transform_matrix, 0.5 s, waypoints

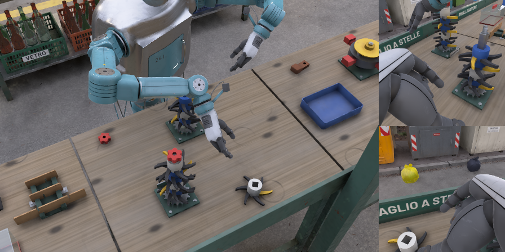R 654 -210 204, 52 34 -78, 55 -84 0, 42, tips 15 8 125, 15 86 125, 6 43 74. L 424 85 226, -49 -38 -78, -61 79 -1, 38, tips 15 -10 124, 15 -83 125, 6 -43 74. Base. Camera 1091 -883 1274, -43 47 -77, 74 67 0
right matrix: 0.655 0.547 0.521 0.654 0.425 -0.837 0.345 -0.210 0.625 -0.005 -0.781 0.204; gripper: 0.042; thumb: 0.015 0.008 0.125; index: 0.015 0.086 0.125; middle: 0.006 0.043 0.074
left matrix: -0.623 -0.610 -0.490 0.424 -0.475 0.792 -0.383 0.085 0.622 -0.006 -0.783 0.226; gripper: 0.038; thumb: 0.015 -0.010 0.124; index: 0.015 -0.083 0.125; middle: 0.006 -0.043 0.074
base: 0.000 0.000 0.000

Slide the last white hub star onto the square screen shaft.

right matrix: 0.768 0.213 0.604 0.677 0.166 -0.977 0.134 -0.194 0.619 -0.002 -0.786 0.111; thumb: 0.015 0.007 0.125
left matrix: -0.623 -0.607 -0.494 0.419 -0.474 0.795 -0.378 0.122 0.622 -0.001 -0.783 0.225; gripper: 0.039; middle: 0.006 -0.043 0.073
base: 0.000 -0.001 0.000
